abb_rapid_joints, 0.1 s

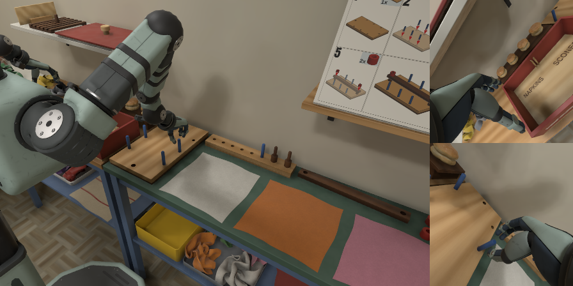R joints 124 8 29 121 34 37 10, 497 -117 94, 13 3 -99, 99 -1 13, 30, tips 12 18 105, 20 60 105, 5 61 105, -8 34 55. L joints 147 9 -66 131 -57 1 -45, 361 423 208, 0 0 -100, -100 0 0, 81, tips 13 10 103, 18 -89 104, 3 -89 105, -11 -90 102. Torso joints 722. Base. Camera -165 -699 694, 69 44 -58, 55 -84 2
T_ROB_R: MoveAbsJ [124.2,7.8,29.1,121.2,33.9,37.2,10.3], vmax, fine, tool0;
T_ROB_R: g_MoveTo 30.3;
T_ROB_R: Set_thumb [12.0,17.7,104.8];
T_ROB_R: Set_index [20.0,60.3,105.3];
T_ROB_R: Set_middle [4.9,60.8,105.4];
T_ROB_R: Set_ring [-8.4,33.5,55.0];
T_ROB_L: MoveAbsJ [147.0,9.1,-66.5,130.6,-57.2,1.1,-45.2], vmax, fine, tool0;
T_ROB_L: g_MoveTo 80.6;
T_ROB_L: Set_thumb [12.6,10.3,103.3];
T_ROB_L: Set_index [17.8,-89.0,104.3];
T_ROB_L: Set_middle [3.4,-89.5,105.3];
T_ROB_L: Set_ring [-10.6,-90.1,102.1];
Set_torso [721.6];
Set_base [0.0,0.0,0.0];

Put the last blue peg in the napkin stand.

T_ROB_R: MoveAbsJ [127.1,10.1,28.5,120.8,34.0,33.4,9.9], vmax, fine, tool0;
T_ROB_R: g_MoveTo 30.7;
T_ROB_R: Set_thumb [12.2,17.7,104.8];
T_ROB_R: Set_index [20.0,60.4,105.3];
T_ROB_R: Set_middle [4.9,61.4,104.7];
T_ROB_R: Set_ring [-8.4,34.3,54.3];
T_ROB_L: MoveAbsJ [147.0,9.0,-66.4,130.6,-57.2,1.2,-45.0], vmax, fine, tool0;
